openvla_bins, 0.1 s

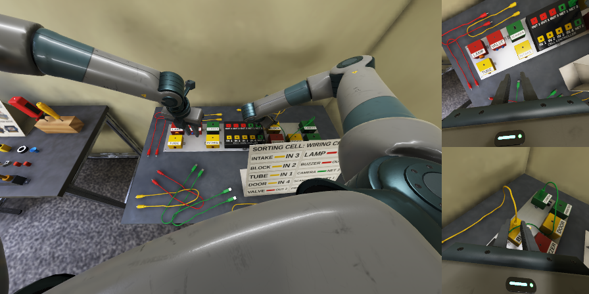R 299 -153 840, 66 -1 75, 51 73 -45, 28. L -119 -61 629, 5 34 94, 97 21 -13, 28. Base. Head -19 58. Camera 1523, 0 -52 -85

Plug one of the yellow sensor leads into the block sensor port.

120 122 116 124 126 136 55 114 127 120 129 130 131 56 128 128 128 128 128
